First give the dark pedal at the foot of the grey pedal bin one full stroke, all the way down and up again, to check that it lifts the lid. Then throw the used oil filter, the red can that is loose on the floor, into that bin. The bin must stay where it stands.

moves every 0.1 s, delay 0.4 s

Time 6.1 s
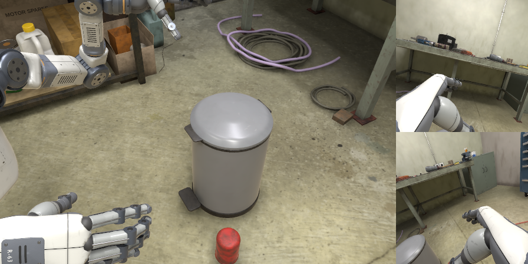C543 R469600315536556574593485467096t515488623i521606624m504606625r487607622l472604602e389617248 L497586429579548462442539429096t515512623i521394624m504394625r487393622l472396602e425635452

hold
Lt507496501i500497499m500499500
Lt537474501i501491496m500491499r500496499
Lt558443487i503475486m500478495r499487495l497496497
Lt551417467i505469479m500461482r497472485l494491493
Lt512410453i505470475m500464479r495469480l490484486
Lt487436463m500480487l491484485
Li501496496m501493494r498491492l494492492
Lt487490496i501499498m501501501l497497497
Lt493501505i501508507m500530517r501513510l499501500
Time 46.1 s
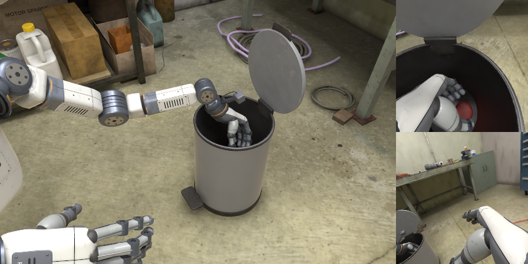C543 R469606315536556575593485467096t515488623i521606624m504606625r487607622l472604602e389624248 L532693433516583447434469432049t515487625i521423626m504423626r488423622l472420609e441651428

L505449508504502490500t499500500i500499500m500499500
L507449509505502488500t500501500i500499500
L507449509506502486500
L508450510507502484500
L508451510507503484500
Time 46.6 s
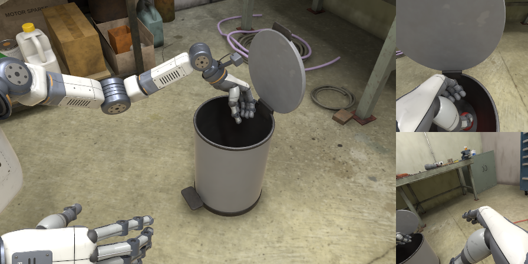C543 R469606315536556575593485467096t515488623i521606624m504606625r487607622l472604602e389624248 L534664437523584451431479431036t515478624i521427625m504427625r488425622l472423609e442645435

L508450510507503484500
L508450510507502484500
L509450510507502484500
L509451509507502484500
L510452510507502484500
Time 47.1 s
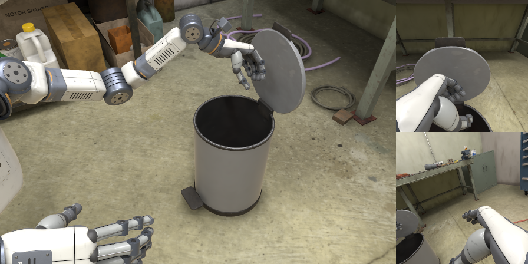C543 R469606315536556575593485467096t515488623i521606624m504606625r487607622l472604602e389624248 L539634443546579460425511434040t515480624i521426625m504425625r488425622l472423609e444638439

L513458515506502486500
L517467519505502489500
L519487520503501492500
L519505518
L513517511500500498500
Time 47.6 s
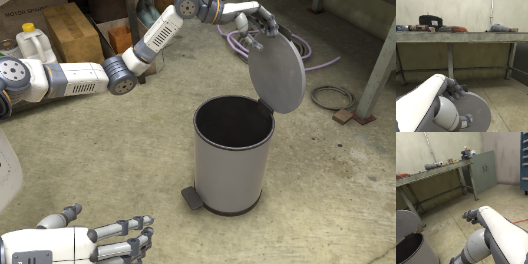C543 R469606315536556575593485467096t515488623i521606624m504606625r487607622l472604602e389624248 L545609449565569467429538440040t515481624i521426625m504425625r488425622l472423609e447632440

L505519504
L501517501
L500510500
hold
hold
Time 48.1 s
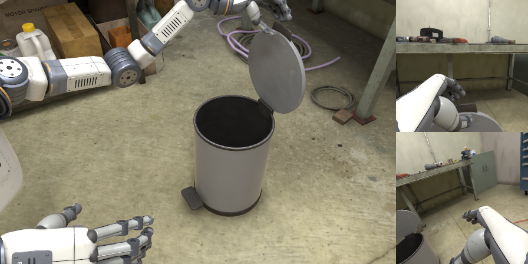C543 R469606315536556574593485467096t515488623i521606624m504606625r487607622l472604602e389624248 L554607457571563469433547443040t515481624i521426625m504425625r488425622l472423609e450625439

L501500500
hold
hold
L494500496503502499500
L487501493505504497500
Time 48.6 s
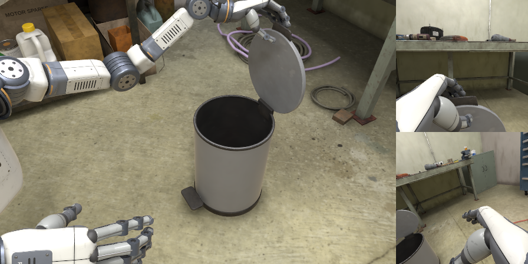C543 R469606315536556574593485467096t515488623i521606624m504606625r487607622l472604602e389624248 L554611457571563469433547443040t515481624i521426625m504425625r488425622l472423609e449628439

L476502487508506494500
L467504481511508492500
L460510477512509492500i500501500
L458516475512510492500
L457521475513510492500
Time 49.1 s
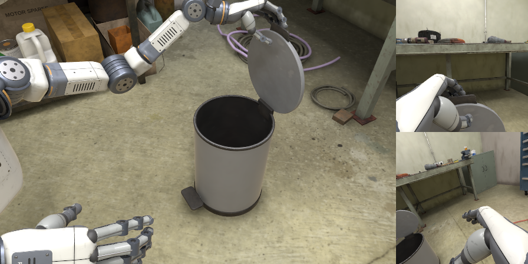C543 R469606315536556575593485467096t515488623i521606624m504606625r487607622l472604602e389624248 L550612455572562469432552448041t515481624i521425625m504425625r488425622l472423609e447631440

L458525476513510492500
L461529477512510492500
L463532478512510492500
L465535480512510492500
L468538482512510492500
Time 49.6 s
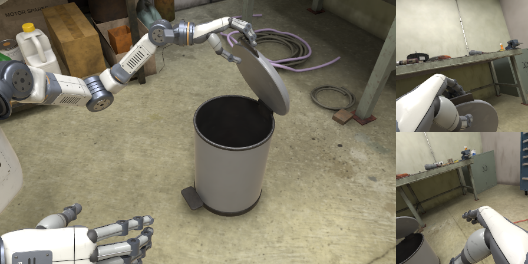C543 R469606315536556575593485467096t515488623i521606624m504606625r487607622l472604602e389624248 L528619442576557471436572474041t515481624i521425625m504425625r488425622l472423609e427650444

L472542485512510492500
L475544487512510492500
L479542489511509492500
L483539490509508493500
L487534492508506494500
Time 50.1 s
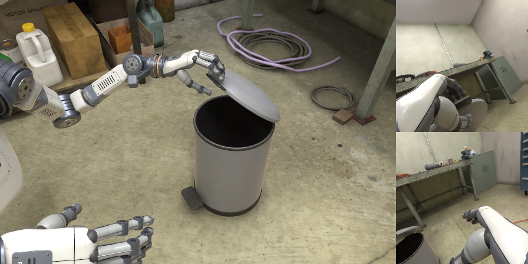C543 R469606315536556575593485467096t515488623i521606624m504606625r487607622l472604602e389624248 L507640431580552469447585505040t515481624i521426625m504425625r488425622l472423609e398664437

L490529494507505495500
L493524496505505496500t500499500
L495520498504504497500
L497515499504502498500
L498511499503502499500
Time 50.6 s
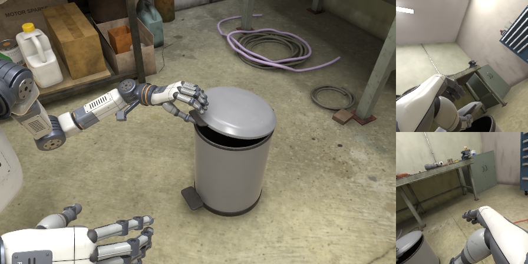C543 R469606315536556574593485467096t515488623i521606624m504606625r487607622l472604602e389624248 L499658426582548468459588524041t515481624i521426625m504425625r488425622l472423609e393670425

L499508499502502499500t500498500
L499506500
L499506500501501500500
L499506500501501500500
L499506500502501499500
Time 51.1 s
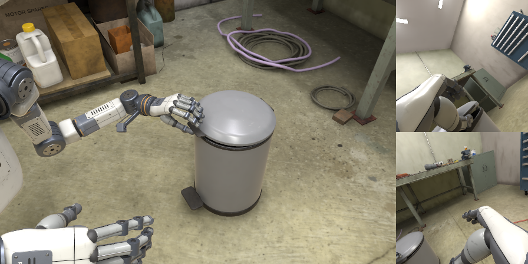C543 R469606315536556574593485467096t515488623i521606624m504606625r487607622l472604602e389624248 L496667425582546466465588533041t515482624i521426625m504425625r488425622l472423609e393672420

L500505500
L500505500501501499500
L500504500
L500502500t499500500
Lt500501500
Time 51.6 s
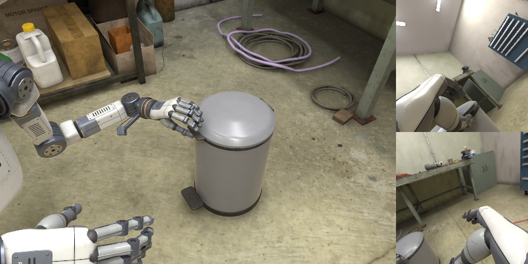C543 R469606315536556574593485467096t515488623i521606624m504606625r487607622l472604602e389624248 L496671425582546466467587536040t515481625i521426625m504425625r488425622l472423609e394672420

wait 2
L495500498t500512500i500488500m500489500r500488500l500489500
L490499495t500524500i500476500m500481501r500482501l501481497
L481497490t500529499i500470499m500473501r500475500l500478494
L473494487t500522498m500478500r500481499l501485494
L469488485l500492496
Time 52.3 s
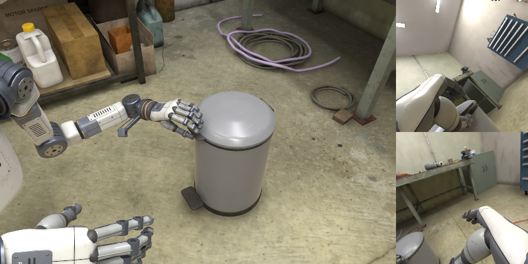C543 R469606315536556574593485467096t515488623i521606624m504606625r487607622l472604602e389624248 L496672424582545465467587536041t515481625i521426625m504425625r488425622l472423609e394672420

L468483485r500493499
L469482486
L472484487501501500500r500497500e469489495
L480488490e475489502
L488492494e484492503
